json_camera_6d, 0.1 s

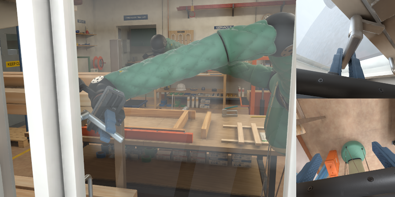R 61 -100 1625, 2 98 18, 27 -18 95, 110. L -86 73 625, 17 44 -88, -52 80 29, 14. Camera 1527, -2 -98 -18
{"right": {"position": [0.061, -0.100, 1.625], "rotation": [-0.962, -0.027, 0.270, 0.270, -0.180, 0.946], "gripper": 0.110}, "left": {"position": [-0.086, 0.073, 0.625], "rotation": [-0.836, -0.409, -0.366, -0.520, 0.801, 0.295], "gripper": 0.014}}

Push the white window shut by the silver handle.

{"right": {"position": [0.061, -0.099, 1.624], "rotation": [-0.963, -0.028, 0.270, 0.270, -0.179, 0.946], "gripper": 0.110}, "left": {"position": [-0.092, 0.079, 0.624], "rotation": [-0.764, -0.505, -0.402, -0.632, 0.712, 0.306], "gripper": 0.000}}
